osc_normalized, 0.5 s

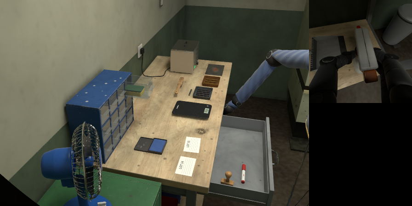R 746 -819 478, 67 -24 -70, -34 -94 0, 20, tips 0 -22 176, 15 19 178, -15 22 178. Camera 543 1360 1835, 25 -84 -48, -96 -28 -1

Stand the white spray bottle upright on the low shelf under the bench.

[0.057, -0.016, -0.166, -0.007, -0.003, 0.088, 0.93, 0.000, 0.000, 0.000, 0.000, 0.000, 0.000, 0.000, 0.000, 0.000]
